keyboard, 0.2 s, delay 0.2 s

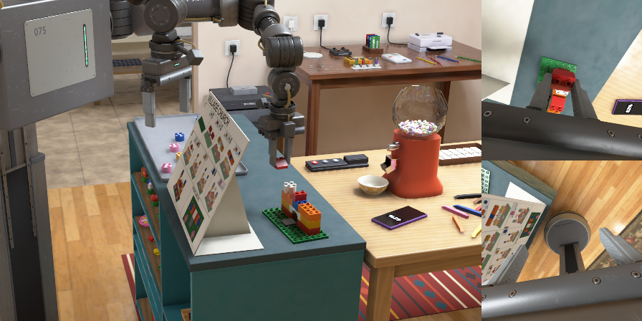R -144 440 1412, 0 100 0, -51 0 -86, 110. L 113 663 1734, -1 100 1, 91 1 40, 30. Base. Camera 803, 1 36 93, 100 -2 0

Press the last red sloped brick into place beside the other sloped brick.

L> d14 f1 s27 x30
